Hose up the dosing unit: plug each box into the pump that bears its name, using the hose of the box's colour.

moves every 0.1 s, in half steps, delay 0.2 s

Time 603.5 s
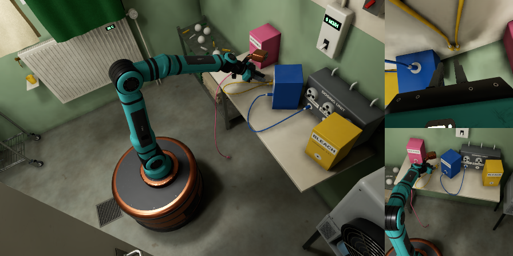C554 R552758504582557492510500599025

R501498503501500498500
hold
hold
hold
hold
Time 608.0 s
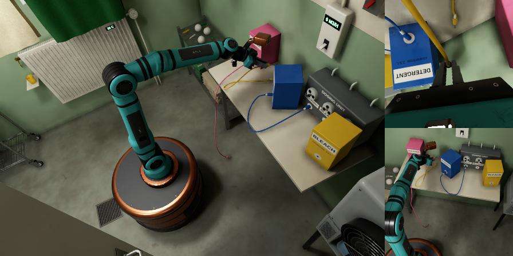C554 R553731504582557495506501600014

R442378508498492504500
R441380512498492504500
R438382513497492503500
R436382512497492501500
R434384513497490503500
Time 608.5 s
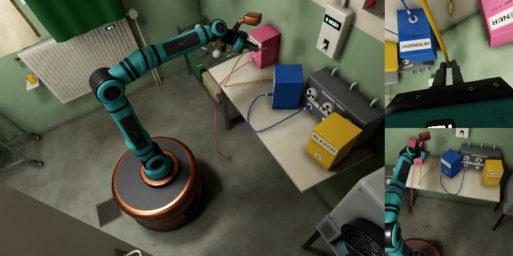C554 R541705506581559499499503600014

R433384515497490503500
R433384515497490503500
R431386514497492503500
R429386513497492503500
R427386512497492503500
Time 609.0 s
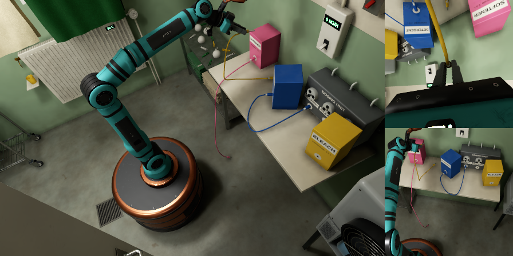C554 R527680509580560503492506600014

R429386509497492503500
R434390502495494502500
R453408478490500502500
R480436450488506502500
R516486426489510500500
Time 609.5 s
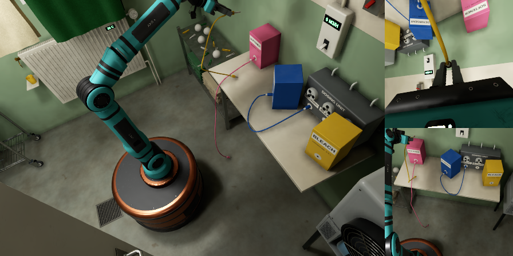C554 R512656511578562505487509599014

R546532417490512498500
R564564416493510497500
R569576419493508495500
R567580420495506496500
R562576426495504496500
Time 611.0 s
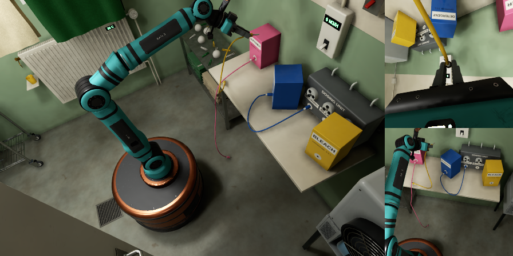C554 R529671484580560492496519598014

R565582423497496497500
R562582422497494497500
R562582422495494496500
R561582424497492497500
R561582424497490497500
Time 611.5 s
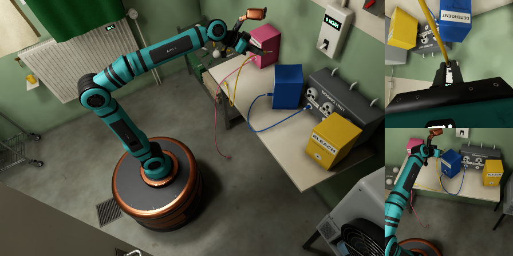C554 R543688469581558493493521597014

R561582424497490497500
R560584421497488497500
R559582423497488497500
R559582423498488495500
R559582423498486495500
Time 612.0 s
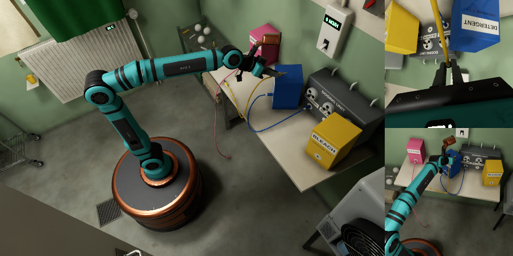C554 R557707453583556499485524596014

R559582423497486497500
R557580427497486497500
R556576430497486497500
R554572434498486495500
R553570436497486497500
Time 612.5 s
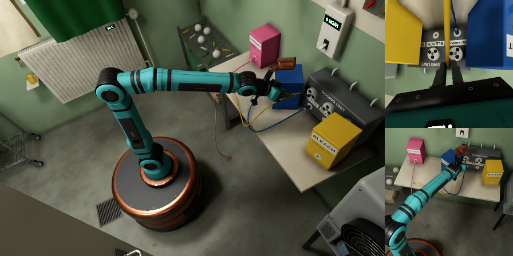C554 R570725436584554507476526594014

R554570440497486497500
R555570443497486497500
R552568448498486495500
R549564456498488495500
R545552467499490497500
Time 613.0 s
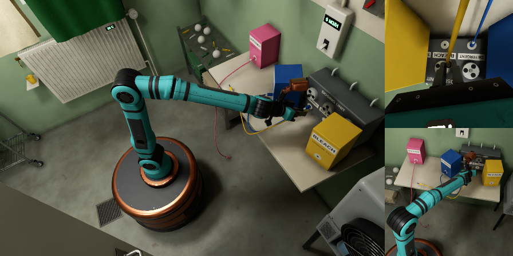C554 R582742423584552515467528590014

R539542480499492497500
R530530491
R517518496
R507506499
R502500501
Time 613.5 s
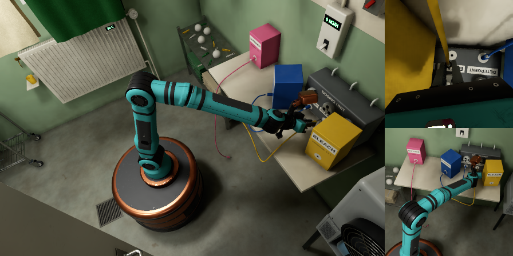C554 R592753417584550520462529588014

hold
hold
hold
hold
hold
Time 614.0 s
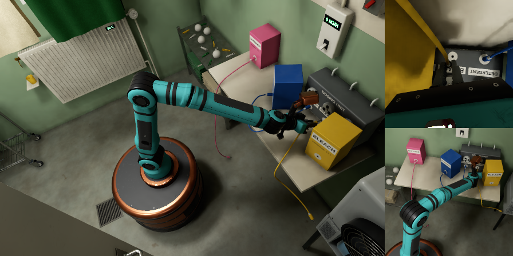C554 R592753417584550520462529588014

hold
R498496504
hold
hold
R498498504
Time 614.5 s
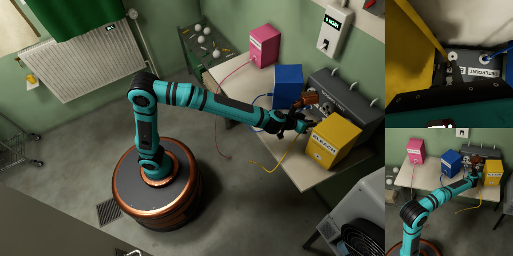C554 R592753417584550520462529588014

R498498504500498500500
hold
hold
hold
hold
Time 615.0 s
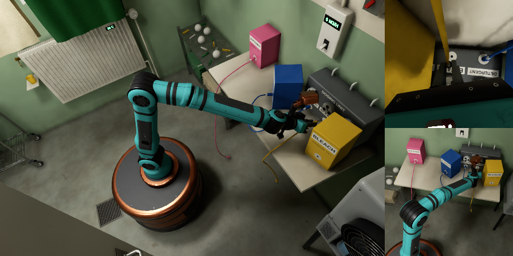C554 R593753417584550521461529587014

hold
hold
hold
hold
hold
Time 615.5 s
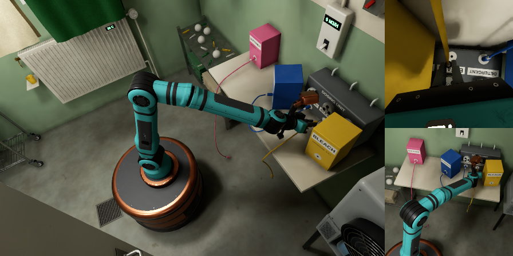C554 R593753417584550521461529587014

hold
hold
hold
R505520504
R512540507
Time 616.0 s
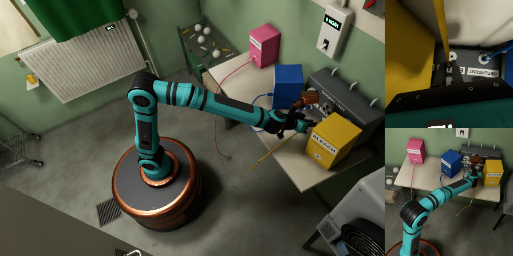C554 R593753417584550521461529587014

R521546513
R524530515
R522512514
R519504512
R518498510
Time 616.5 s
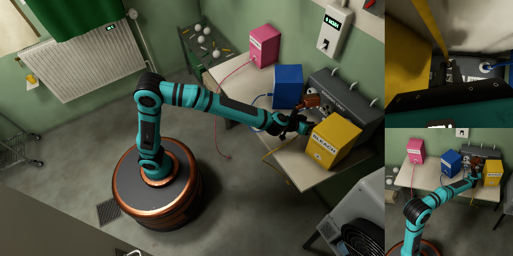C554 R596760419584550521461529587014

R518496510502500501500
R518496510515500506500
R516498509524500510500
R512498507509500504500
R514498508485500494500
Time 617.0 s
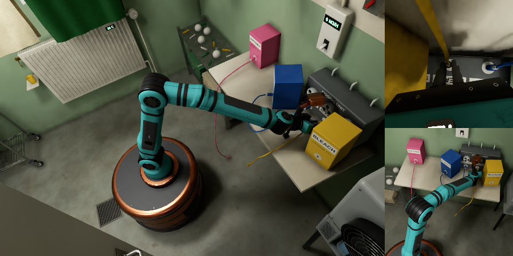C554 R600761421583551523461524589014

R517498512466500483500
R517498512464500482500
R515498511486498492500
R517498512515498506500
R519498512533496514500
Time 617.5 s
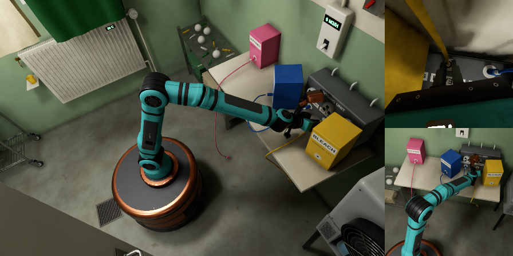C554 R602761422586549515463538585014

R521498511536498513500
R523500512514500504500
R527500514488500493500
R528498516468500482500
R530498517465498481500
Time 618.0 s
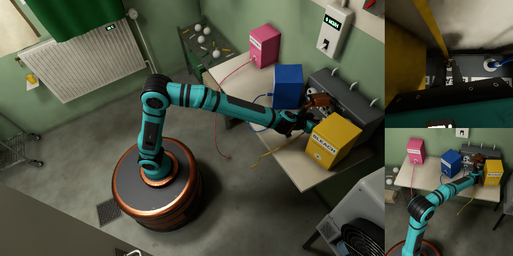C554 R603761422582553524460521589014

R524498515489498491500
R519500512512496503500
R509500508519496506500
R500498504514498504500
R498498504
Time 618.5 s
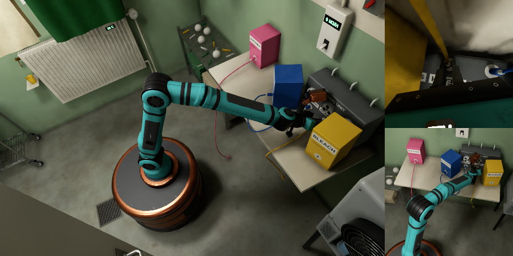C554 R605761423584550518462533586014

hold
hold
hold
hold
hold
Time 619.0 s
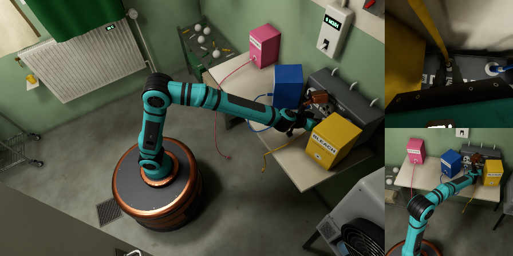C554 R605761423584550520462529588014

R498498506500498500500
hold
hold
hold
hold
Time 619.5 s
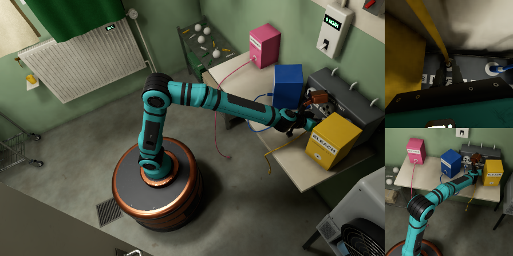C554 R605761423584550520462529588014

R498498504500498500519
hold
hold
hold
hold
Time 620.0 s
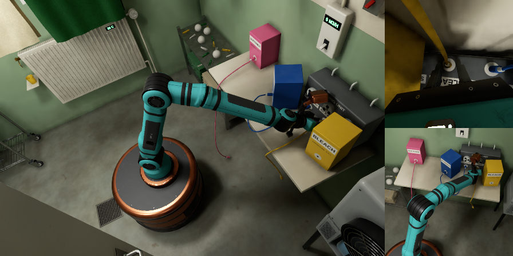C554 R605761423584550520461529587033

R487488499
R472472495
R450462485503502503500
R430462475508504506503
R411478460515508511500
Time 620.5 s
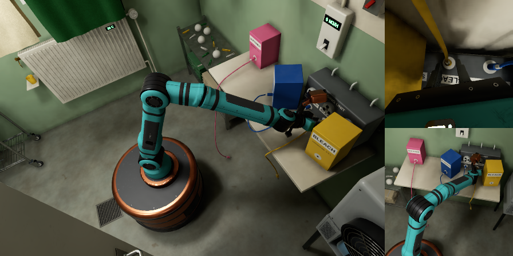C554 R602759422584550521461529587033

R398490448520512515500
R390504438522516520500
R389510429523518523500
R392516421522518525500
R395518416520520524504
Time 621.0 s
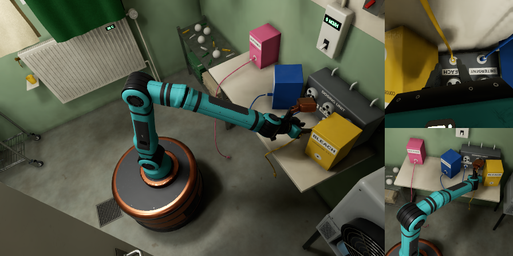C554 R582755412580556521466514593036

R398524413519522526500
R399526411519524528500
R403532411520526530500
R409538413520528530503
R418546422519528532500
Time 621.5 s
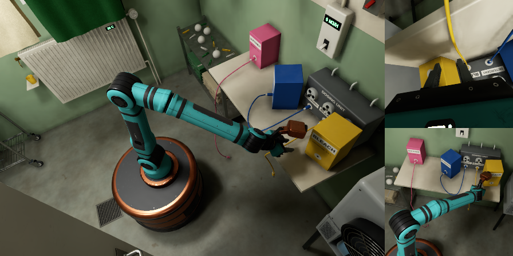C554 R560761393572567519481493598040

R428552430517528531500
R440560442517528531500
R451568451517530531500
R464574461520530530500
R475578467520530530500
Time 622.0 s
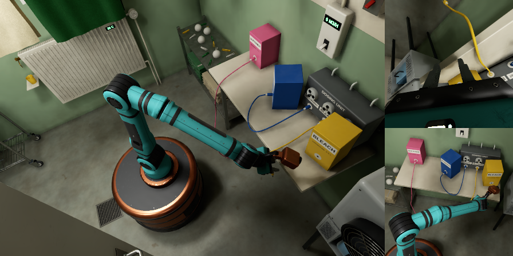C554 R543772377559579516505476597043

R481578474520530530500
R484578480518528529500
R488578486518528529500
R491578490518528529500
R496576494520530530500
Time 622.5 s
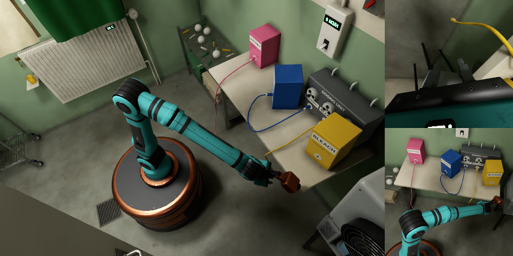C554 R539790371543588518533466588043

R497576497520530530500
R500576500521530528500
R501576503519530528500
R503574503519530528500
R502574505519530528500
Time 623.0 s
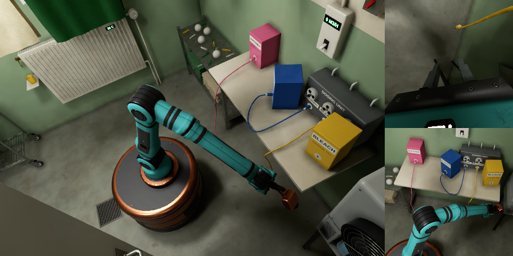C554 R538807369527593524560464572043

R505574509519530528500
R507572509519530528500
R508572512519530528500
R507572514519532528500
R508574517518532525500
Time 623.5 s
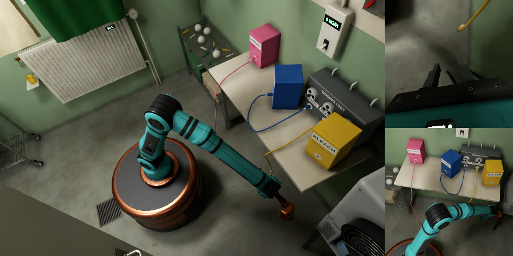C554 R540824371514593533581470551043

R509572519518532525500
R510574522518534525500
R511574526518534525500
R512574529516534524500
R511570531514534523500
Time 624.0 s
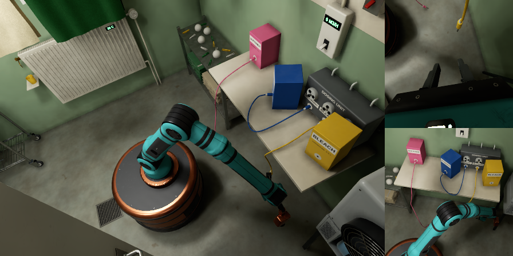C554 R542841375505590543595483525043

R510562528513532521500
R508552523510526517500
R506536518508518512500
R503522512504510506500
R501508507503506503500
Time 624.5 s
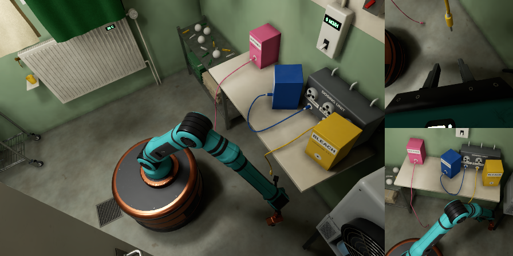C554 R544856380502586552600498500043

hold
hold
hold
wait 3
R505488530498506495500
R512478559495512491500
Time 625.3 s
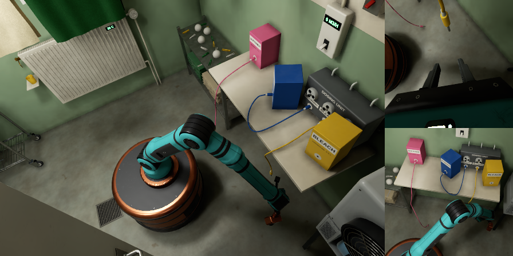C554 R545858381502585553600500496043

R515470582492516488500
R517470583492516488496
R515480578495512491500
R511488570498506495492
R508494558
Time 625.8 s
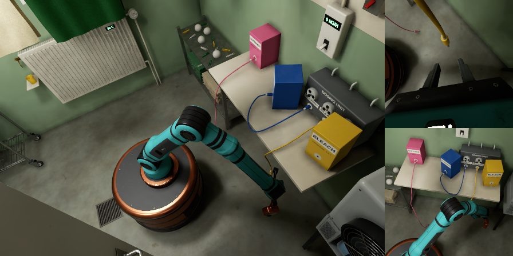C554 R547854393511586550599494489043

R506496546
R503496528
hold
R498498504
R499498502500500500465
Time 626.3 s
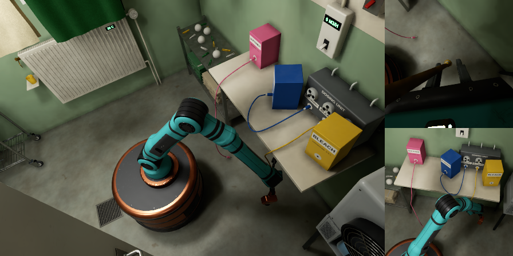C554 R549853405514586548599492486035

hold
hold
hold
hold
hold
R499496478
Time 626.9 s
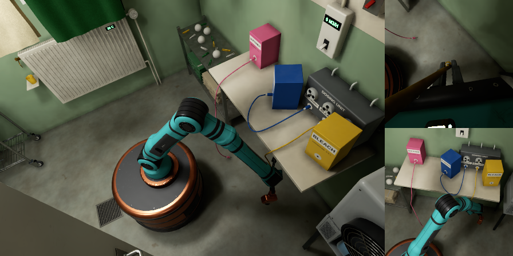C554 R549853406514586548599492486014

R497494451498500499500
R494488421496498500500
R492480407494494499500
R483468393488488502500
R474456387484482502500
R466442386477476503500
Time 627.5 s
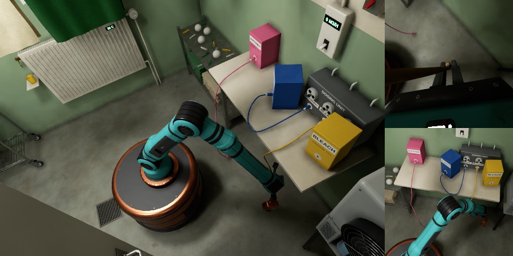C554 R549852394513587547599492487014

R462432390473470502500
R462422401470466500500
R462416412470464500500
R466414427470464498500
R468414436471464496500
